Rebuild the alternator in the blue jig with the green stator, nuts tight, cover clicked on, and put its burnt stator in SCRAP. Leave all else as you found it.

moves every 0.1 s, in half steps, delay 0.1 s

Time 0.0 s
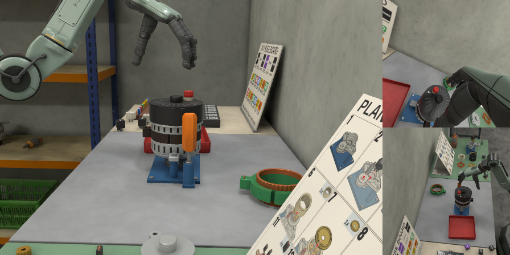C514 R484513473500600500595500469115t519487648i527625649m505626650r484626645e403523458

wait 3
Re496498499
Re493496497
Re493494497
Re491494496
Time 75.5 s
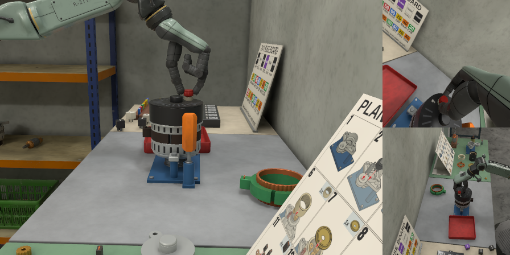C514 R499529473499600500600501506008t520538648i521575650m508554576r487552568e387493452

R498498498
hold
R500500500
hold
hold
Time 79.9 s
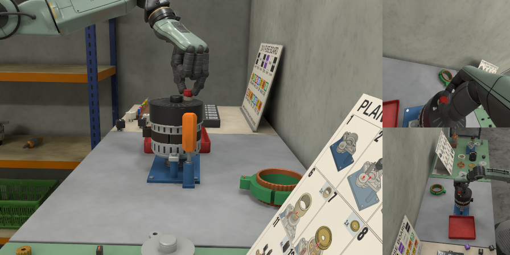C514 R499529473500600500578500437008t520537648i522574649m508552577r487550569e393490460

Rm500501499r500502499
hold
R498496498500494500500
R498498498500480500500
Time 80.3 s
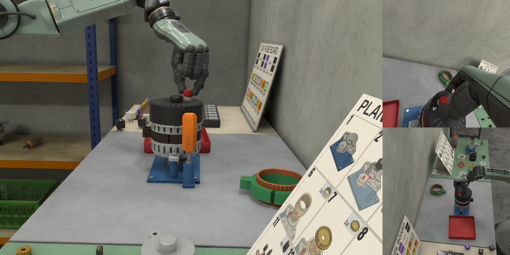C514 R499529473500600500578500437008t520536648i522574649m508554576r487552567e393490460

R498498498500470500500
R498498498500468500500
R498500498500460500500
R498500498500446500500
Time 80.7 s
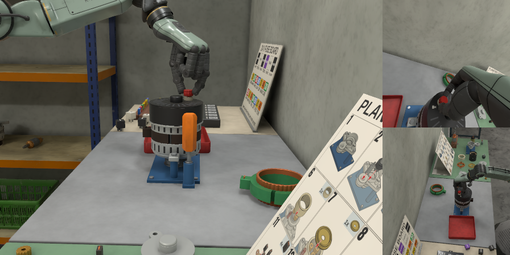C514 R499529473500600500588501452008t520537648i522574649m508554576r487552567e391491458

R498500498500438498500
R498500498500434498500
R499498496500446498500
R499496496500472500500
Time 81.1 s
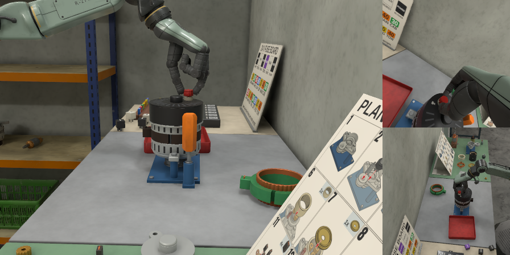C514 R499529473500600500600500494008t519537648i522574649m508554576r487552567e387493453

hold
R500496498
hold
hold
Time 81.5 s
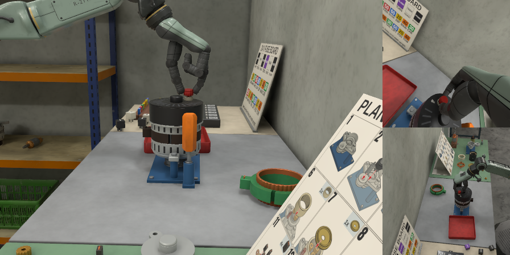C514 R499529473500600500600500506008t518537648i522574649m508554576r487552567e387493452

Rt503515495
hold
Rt504514496i501487496
R500496502t503511497i500489497
